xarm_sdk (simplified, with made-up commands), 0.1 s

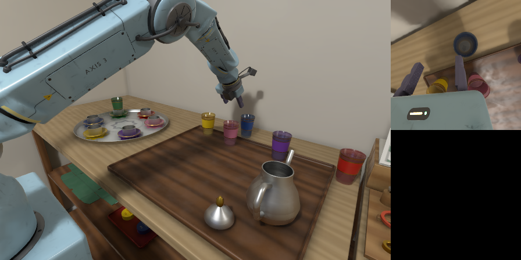R 793 -77 135, 54 -10 -84, -18 -98 0, 68. Base. Camera 104 -438 346, 70 60 -39, 65 -76 0
arm.set_servo_cartesian([792.9, -77.3, 135.3, -179.9, -33.3, -10.3])
arm.set_gripper_position(800)
base.move(0.0, 0.0, 0.0)

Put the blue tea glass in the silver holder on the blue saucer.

arm.set_servo_cartesian([806.3, -121.0, 125.2, -179.7, -34.3, -11.9])
base.move(0.1, -0.2, 0.0)
